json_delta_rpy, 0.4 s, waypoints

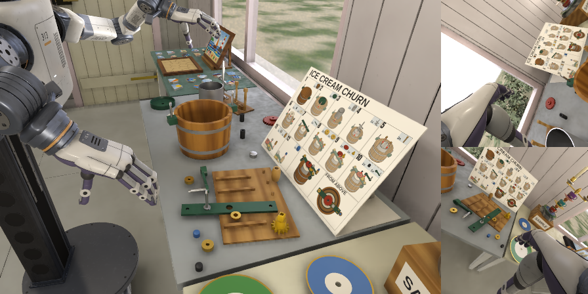R 324 -467 989, 0 0 -100, 100 0 0, 96, tips 15 -12 123, 21 106 124, 4 106 125, -13 107 122, -28 104 102. L 569 220 1094, 50 11 -86, -79 47 -40, 96, tips 15 12 123, 21 -106 124, 4 -106 125, -13 -107 122, -28 -104 102. Base. Camera 431 -895 1341, 15 83 -53, 98 -18 0

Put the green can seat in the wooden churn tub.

{"right": {"position": {"x": 0.1, "y": -0.4, "z": -0.3}}, "left": {"position": {"x": -97.7, "y": 23.6, "z": -31.2}, "rotation": {"roll": -7.8, "pitch": 26.5, "yaw": 14.0}, "thumb": {"thumb_x": -0.1, "thumb_y": -0.1, "thumb_z": 0.0}, "middle": {"middle_x": 0.0, "middle_y": 0.1, "middle_z": 0.0}, "ring": {"ring_x": 0.0, "ring_y": -0.1, "ring_z": 0.0}}}
